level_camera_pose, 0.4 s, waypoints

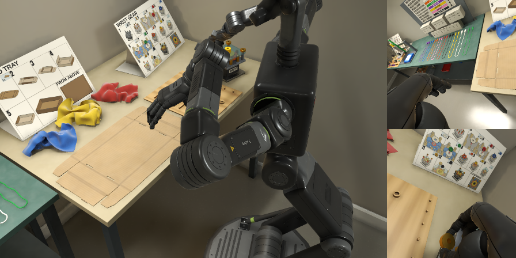R 73 907 1620, 0 100 0, -64 0 77, 11, tips 15 28 124, 16 65 126, 6 45 63, -10 43 56, -22 42 51. L -77 682 870, 0 100 0, 100 0 7, 96, tips 15 12 123, 21 -106 124, 4 -106 125, -13 -107 122, -28 -104 102. Base. Camera 1069, -2 64 77, 100 3 0
R518727655500600500436500577011t500500500i500500500m500500500r500500500l500500500 L481670467500600500600500507096t500500500i500500500m500500500r500500500l500500500 B500500500

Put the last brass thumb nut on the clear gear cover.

R533728664500600500437500578000t501514496i501487496 L481671467500600500600500507096
